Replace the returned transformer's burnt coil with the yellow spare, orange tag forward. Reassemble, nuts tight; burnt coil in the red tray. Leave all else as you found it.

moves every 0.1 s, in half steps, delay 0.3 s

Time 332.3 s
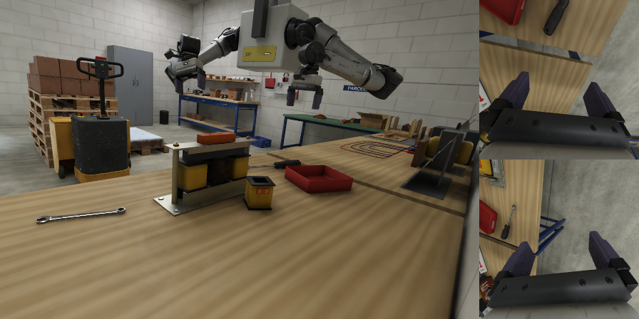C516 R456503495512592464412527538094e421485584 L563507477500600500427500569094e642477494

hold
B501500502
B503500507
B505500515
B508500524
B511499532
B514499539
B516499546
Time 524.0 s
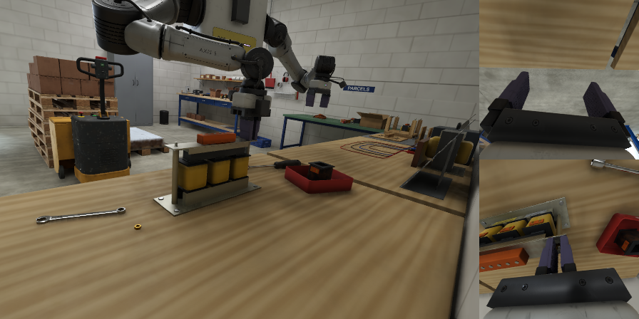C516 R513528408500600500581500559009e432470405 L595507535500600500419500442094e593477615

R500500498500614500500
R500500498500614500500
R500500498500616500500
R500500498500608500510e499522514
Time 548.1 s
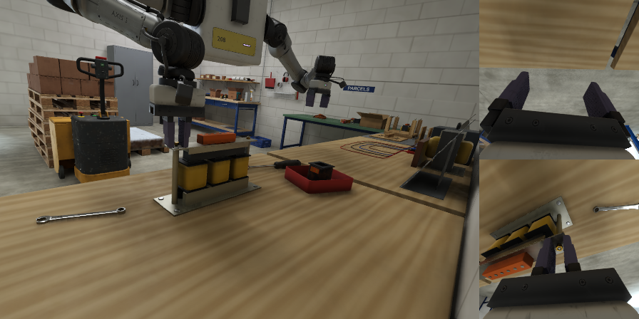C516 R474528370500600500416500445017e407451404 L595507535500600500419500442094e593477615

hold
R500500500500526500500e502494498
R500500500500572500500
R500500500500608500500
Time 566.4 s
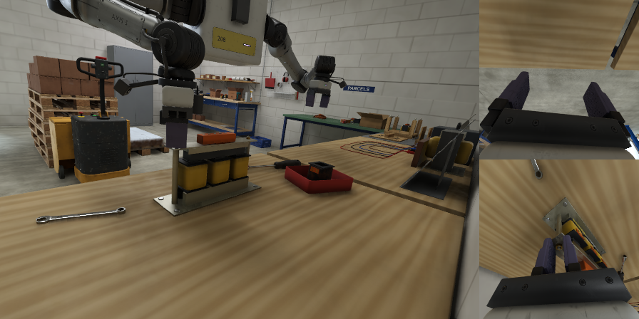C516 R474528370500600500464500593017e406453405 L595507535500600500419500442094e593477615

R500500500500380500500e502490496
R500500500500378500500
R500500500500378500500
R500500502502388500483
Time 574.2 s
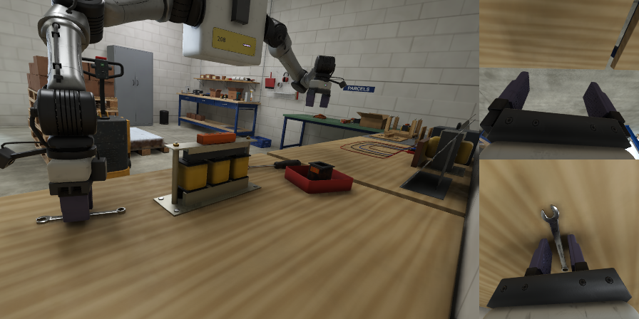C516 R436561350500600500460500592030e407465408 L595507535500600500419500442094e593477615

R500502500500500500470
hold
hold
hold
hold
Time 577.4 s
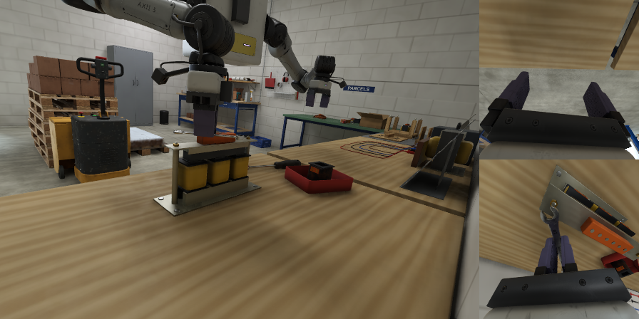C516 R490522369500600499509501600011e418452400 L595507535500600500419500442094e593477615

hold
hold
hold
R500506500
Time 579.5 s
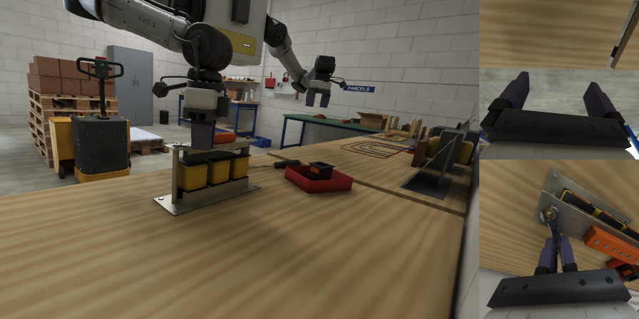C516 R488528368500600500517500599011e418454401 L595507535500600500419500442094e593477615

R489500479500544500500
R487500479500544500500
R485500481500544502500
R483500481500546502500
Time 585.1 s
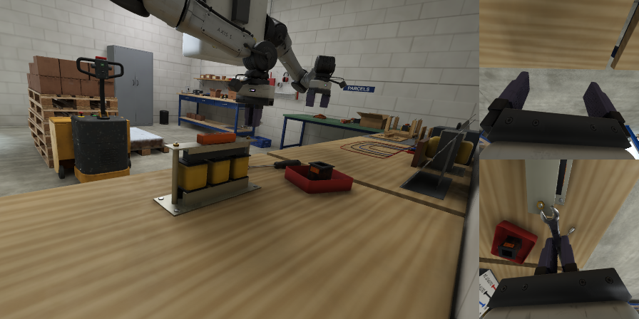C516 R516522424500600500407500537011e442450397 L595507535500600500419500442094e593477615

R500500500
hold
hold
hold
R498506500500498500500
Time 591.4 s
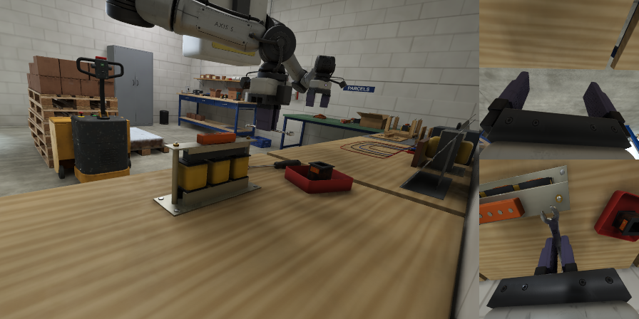C516 R520518394500600500569500572011e442456399 L595507535500600500419500442094e593477615

R401504449490480497500
R404508445482468495500
R404512443474464496500
R406514443470462498500
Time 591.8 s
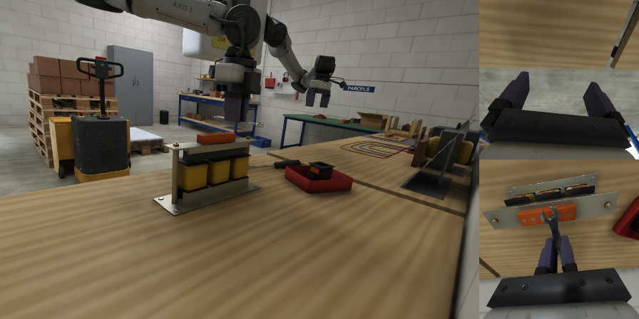C516 R500515384501600499566500575011e424450399 L595507535500600500419500442094e593477615

R404518445470462502500e422482529
R404522445472462506500e430482529
R406524445477464510500e444486526
R406530447485464515500
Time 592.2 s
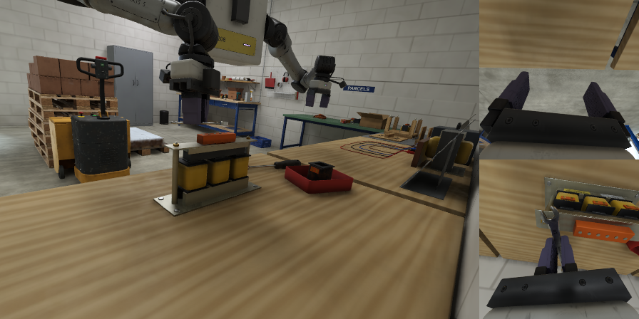C516 R480518372506598481544514588011e406448404 L595507535500600500419500442094e593477615

R407538451495464518500
R411548456503464518500
R417558460513464517500
R422568462521462516500
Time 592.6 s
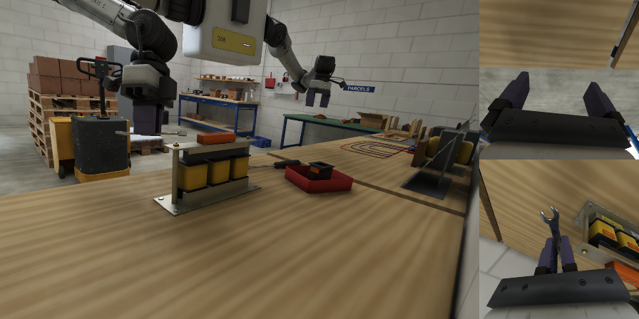C516 R460523361505595469518530594011e393445409 L595507535500600500419500442094e593477615

R436580469527460512500
R447590478529460508500
R465592487526464504500
R478588494520468503500
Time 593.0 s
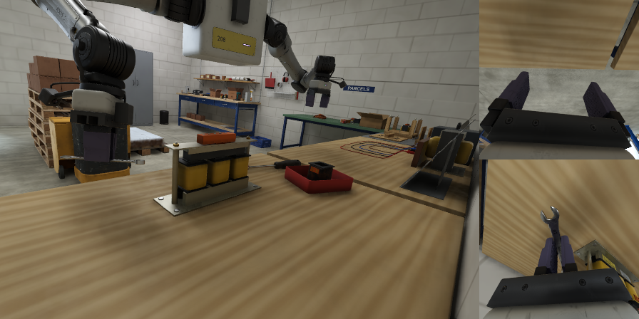C516 R443536353501598481489519598011e392447410 L595507535500600500419500442094e593477615

R490572497512476503500e551546494
R496550500506484500500e538532495
R498530498
R498518500500498500519
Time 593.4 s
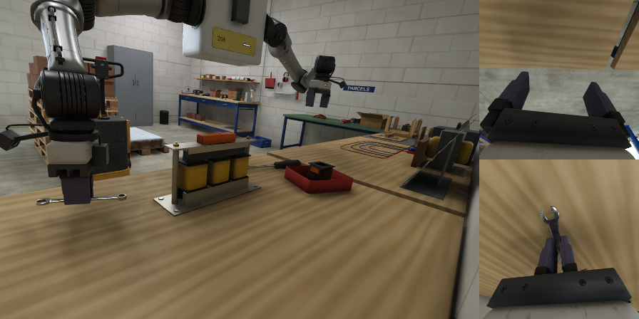C516 R436555350500600498465501594011e403458408 L595507535500600500419500442094e593477615

R500508500
hold
hold
hold
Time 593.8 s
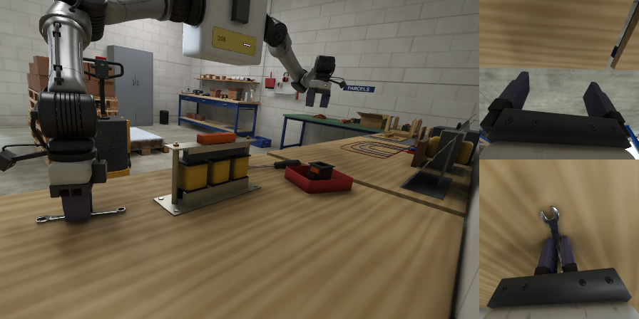C516 R436561350500600500461500592011e409463407 L595507535500600500419500442094e593477615

hold
hold
hold
R500488500498500500540
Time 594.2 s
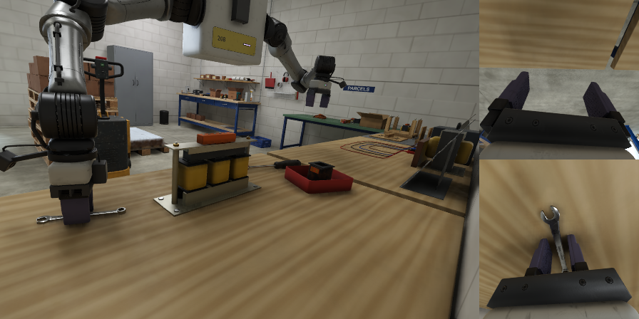C516 R436561350500600500461500592030e409463407 L595507535500600500419500442094e593477615

R500470502494500500540
R498446506480500503540
R499426516466500502540
R501412538464500499540
R502408554474500498540
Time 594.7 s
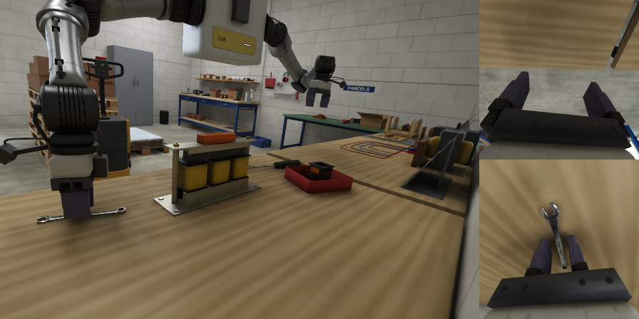C516 R436557350500600496460503592030e406461407 L595507535500600500419500442094e593477615

R504414556484500499540
R504426550490500501538
R503444538494500502500
R500464524496500500500
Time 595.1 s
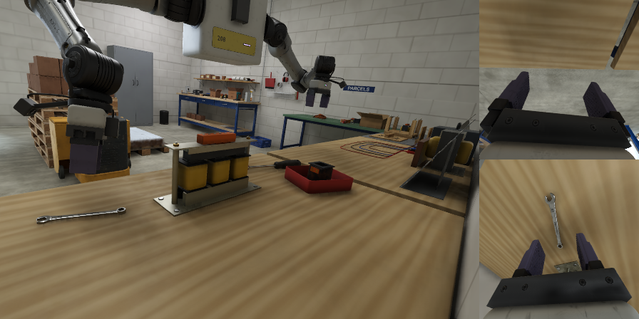C516 R436539359500597474460523589060e389447413 L595507535500600500419500442094e593477615

R501484510496500500500
hold
hold
hold
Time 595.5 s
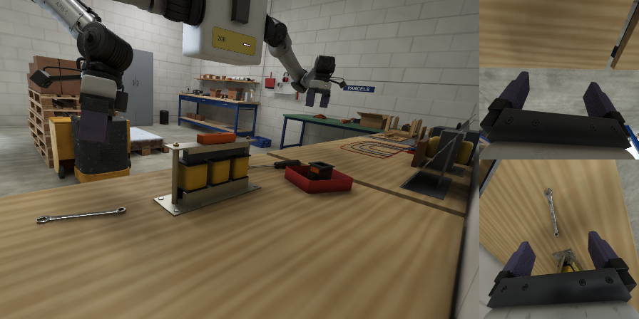C516 R436529366499595469461528588094e380441418 L595507535500600500419500442094e593477615

hold
hold
hold
hold
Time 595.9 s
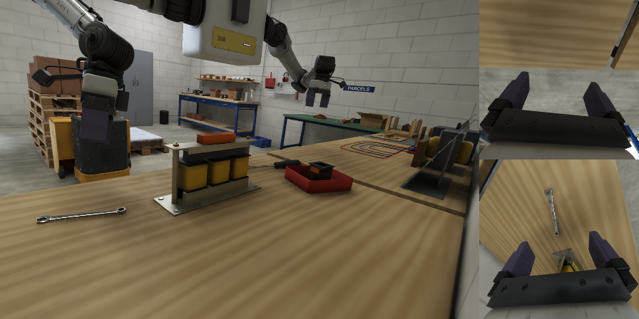C516 R437529366499595469460528587094e380441419 L595507535500600500419500442094e593477615

hold
hold
hold
hold
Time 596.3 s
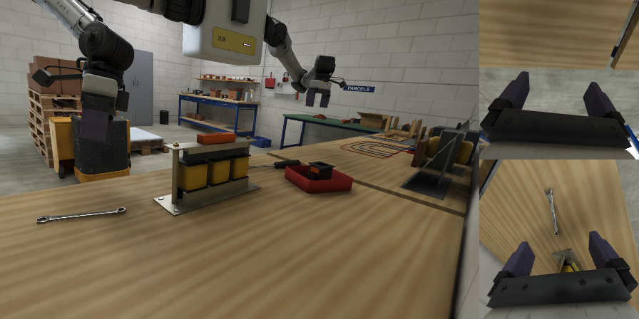C516 R437529366499595469460528587094e380441419 L595507535500600500419500442094e593477615

done
